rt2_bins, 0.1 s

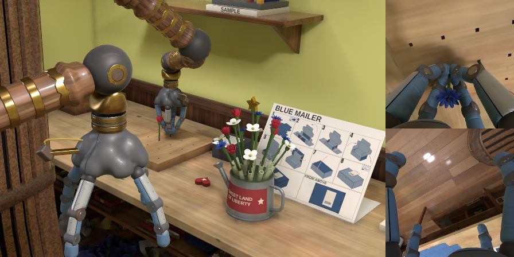R 497 -232 327, 0 0 -100, 0 100 0, 195, tips 0 -110 179, 109 0 179, 0 109 179, -109 0 179. L -51 862 68, 1 -2 -100, 35 -94 2, 0, tips 0 9 179, 10 0 180, 0 -11 179, -9 0 180. Camera 1037 -911 816, -46 82 -34, 87 49 2

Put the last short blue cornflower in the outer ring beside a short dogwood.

0 128 128 128 128 128 128 0 128 128 128 128 128 128 128 128 128 128 128 128 128 128 133 128 128 128 255 128 128 128 128 128 128 128 128 128 128 128 128
